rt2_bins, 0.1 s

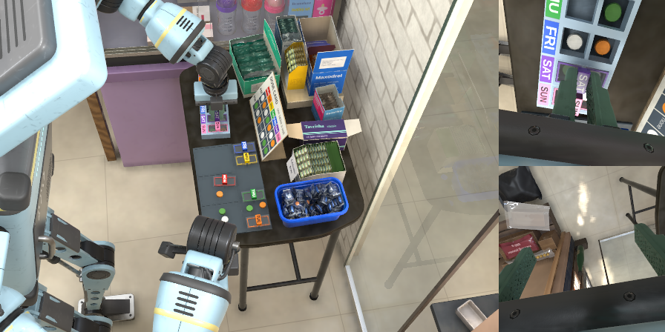R 400 -164 950, 0 0 -100, 0 100 0, 110. L 417 405 738, 1 0 -100, 100 2 1, 12. Base. Camera 415 -580 2066, 5 52 -85, 100 -6 2

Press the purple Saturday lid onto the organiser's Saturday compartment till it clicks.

0 128 128 128 128 128 128 0 128 128 125 128 128 128 235 128 128 128
